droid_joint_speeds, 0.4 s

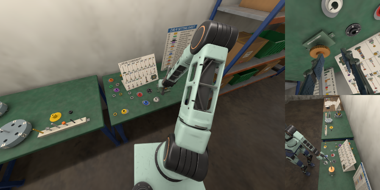R joints 22 45 14 115 10 -16 -22, 622 -85 146, 60 -4 -80, 6 100 0, 50. Torso joints 433. Base. Camera -4 131 804, 62 -4 -78, -6 -100 0

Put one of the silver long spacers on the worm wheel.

[-0.44, -0.13, 0.04, 0.37, 0.40, -0.39, -0.04, 0.64, -0.002, 0.000, 0.000, 0.000]
